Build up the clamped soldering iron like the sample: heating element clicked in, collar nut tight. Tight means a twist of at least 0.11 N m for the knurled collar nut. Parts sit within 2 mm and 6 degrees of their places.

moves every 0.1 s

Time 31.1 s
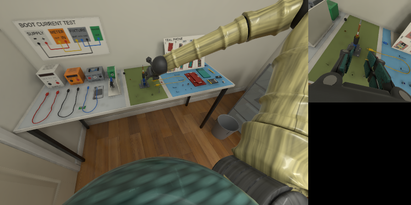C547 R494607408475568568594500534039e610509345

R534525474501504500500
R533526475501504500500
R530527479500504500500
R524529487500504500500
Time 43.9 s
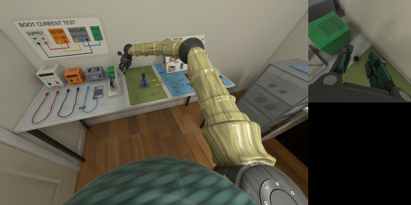C547 R426628476456581538566500575045e543553379

R496506501502500493489
R492513502503500487500
R489516503503500488500
R491515503503500492500
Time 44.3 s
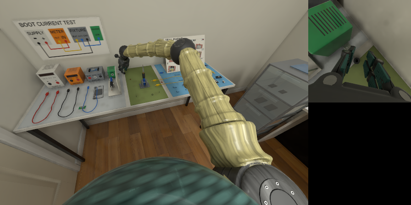C547 R424633477468585541565488575034e533553378

R496513503502500495500
R496510502
R497505500
hold
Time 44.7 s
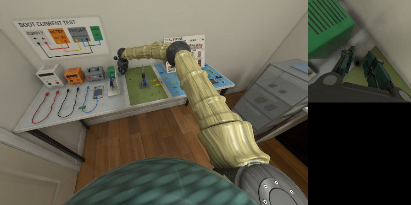C547 R422637477470586542564485575034e528556377

R500499500
hold
R499500500500500500465
hold
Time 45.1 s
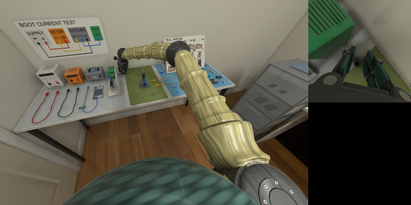C547 R422637478470586542564485575023e528556377

hold
hold
hold
hold
R503491499
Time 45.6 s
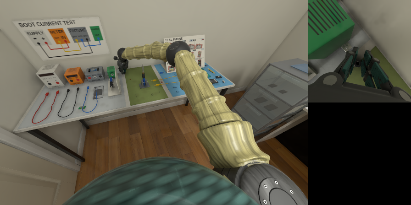C547 R422637478470586542564485575019e528556377

R506482498
R512473492
R518470485499501500500
R524468479499504501500
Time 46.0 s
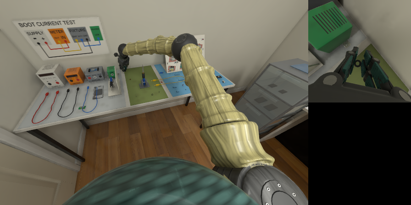C547 R427627474470585543565485575019e535547377

R529468474499507503500
R531469472500508503500e538455487
R533470471499509503500e536456485
R532470471499509503500
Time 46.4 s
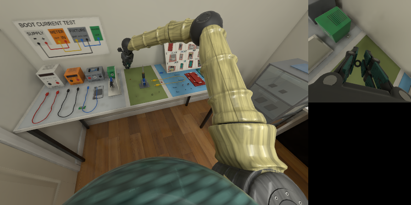C547 R440614463471584546574488566019e552528371

R532470471499509503500
R533471471499509503500
R533471472499510503500
R532471472499510503500
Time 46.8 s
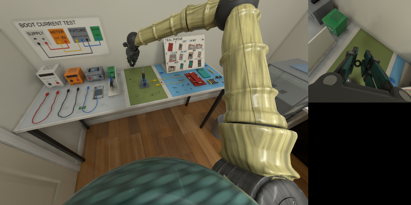C547 R455601451474582550583493555019e567512363

R532471471499509503500
R531472472499509503500
R530474474499509503500
R526477477499508502500
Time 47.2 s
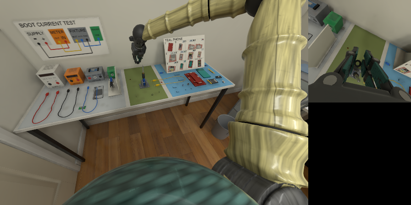C547 R468589439476581553590498544019e582502353

R521482481499506501500
R516492486499504501500
R511501490
R506503495500501500500
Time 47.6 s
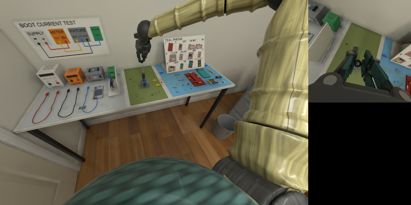C547 R476585433478581554592500538019e589498347

hold
hold
hold
R500509500
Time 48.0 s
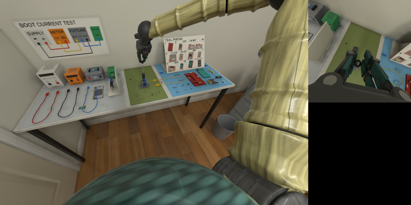C547 R476585432478581554593500538019e590498347

R500517500
R499517501
R499512500
R500507499
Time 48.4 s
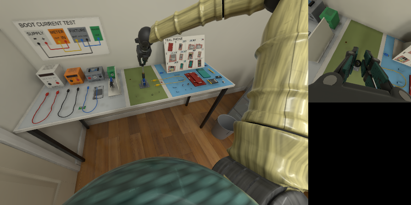C547 R476592432478581554593500538019e588500349

R500503500
R500501500
R500501500
hold
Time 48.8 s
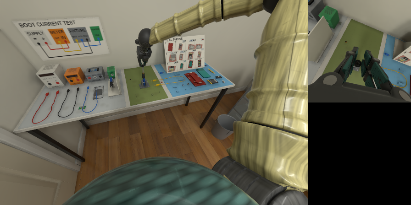C547 R476593433478581554593500538019e588500349

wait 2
R500501499
R499503499
R499504500
R499503500
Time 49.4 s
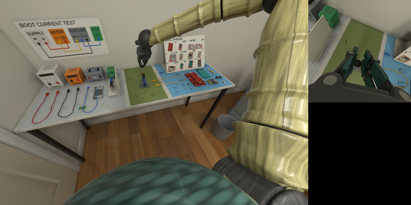C547 R476594433478581554593500538019e588501350

R500502500
hold
hold
R500499500
R500497500
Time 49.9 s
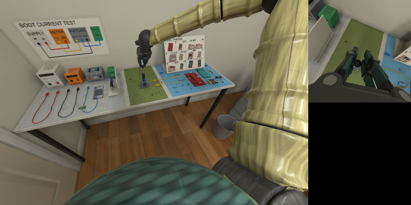C547 R476594433478581554593500538019e588501350

hold
R500500500
R500502500
R500503500
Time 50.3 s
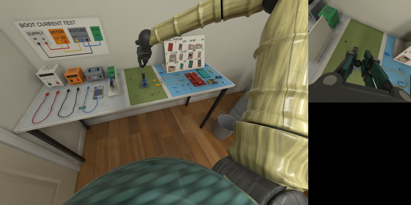C547 R476594433478581554593500538019e588501350

hold
hold
R499500500
hold
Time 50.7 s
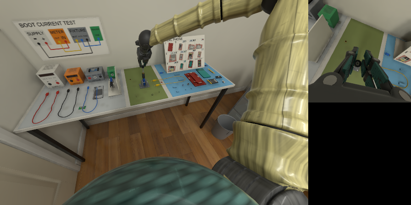C547 R476595433478581554593500538019e588501350

hold
hold
R500505499
R499512499
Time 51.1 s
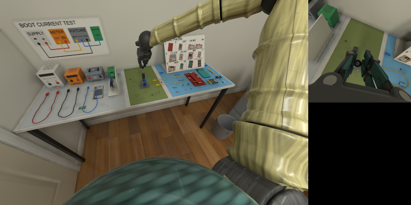C547 R476596433478581554593500537019e588501350

R499517500
R500517500
R500514500
R500510499
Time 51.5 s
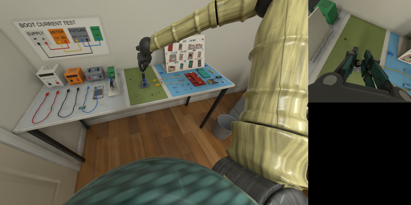C547 R476603433478581554593500538019e586503352

R500507499
R500505499
hold
R499501500
